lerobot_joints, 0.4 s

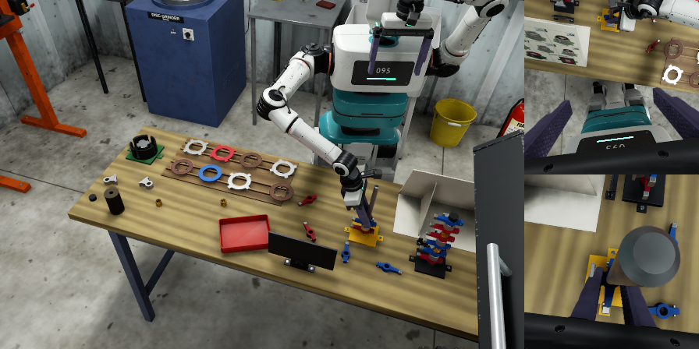R joints 89 30 -110 89 -81 46 -19, 520 -43 79, 12 41 -90, 96 -28 0, 27. L joints 155 5 -104 73 -26 104 -113, 305 -13 534, 0 0 -100, 0 -100 0, 128. Torso joints 400. Base. Camera 1437 -371 1186, -71 -3 -70, -4 100 0
{"right_j1.pos": 89.4, "right_j2.pos": 30.1, "right_j3.pos": -109.6, "right_j4.pos": 89.0, "right_j5.pos": -81.2, "right_j6.pos": 45.9, "right_j7.pos": -19.4, "right_grip.pos": 21, "left_j1.pos": 154.9, "left_j2.pos": 4.9, "left_j3.pos": -104.4, "left_j4.pos": 72.7, "left_j5.pos": -26.2, "left_j6.pos": 103.7, "left_j7.pos": -112.6, "left_grip.pos": 100, "t1.pos": 399.6, "forward.pos": 0.0, "left.pos": 0.0, "turn_left.pos": 0.0}

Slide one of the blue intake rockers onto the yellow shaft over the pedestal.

{"right_j1.pos": 89.3, "right_j2.pos": 30.2, "right_j3.pos": -109.6, "right_j4.pos": 88.9, "right_j5.pos": -81.2, "right_j6.pos": 45.9, "right_j7.pos": -19.6, "right_grip.pos": 37, "left_j1.pos": 154.9, "left_j2.pos": 4.9, "left_j3.pos": -104.4, "left_j4.pos": 72.7, "left_j5.pos": -26.2, "left_j6.pos": 103.8, "left_j7.pos": -112.6, "left_grip.pos": 100, "t1.pos": 399.5, "forward.pos": 0.0, "left.pos": 0.0, "turn_left.pos": 0.0}
